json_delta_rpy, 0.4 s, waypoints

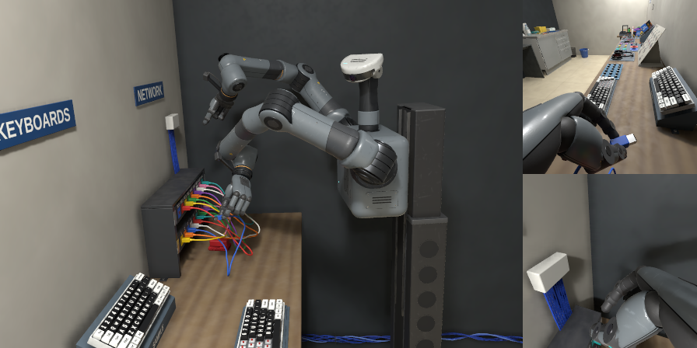R 572 -261 449, 54 -5 -84, -10 -99 0, 10, tips 26 28 124, 25 64 124, 6 44 75, -13 40 67. L 511 66 198, 50 21 -84, 39 -92 0, 1, tips 24 -34 124, 25 -59 124, 6 -43 75, -13 -40 67. Base. Camera 400 1439 674, 0 -97 -25, -100 2 -5

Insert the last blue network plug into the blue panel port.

{"right": {"position": {"x": 0.1, "y": 0.1, "z": 0.0}, "thumb": {"thumb_x": 0.1, "thumb_y": 0.2, "thumb_z": 0.0}, "index": {"index_x": 0.1, "index_y": 0.4, "index_z": -0.2}, "middle": {"middle_x": 0.0, "middle_y": 0.3, "middle_z": 0.3}, "ring": {"ring_x": 0.1, "ring_y": 0.3, "ring_z": 0.1}}, "left": {"position": {"x": 71.7, "y": -35.6, "z": 7.2}, "rotation": {"roll": 0.5, "pitch": 0.0, "yaw": -28.1}, "grip": 0.00, "thumb": {"thumb_x": 1.9, "thumb_y": -24.3, "thumb_z": -9.4}, "index": {"index_x": -1.2, "index_y": 19.4, "index_z": -8.5}, "ring": {"ring_x": 0.1, "ring_y": 0.0, "ring_z": -0.1}}}
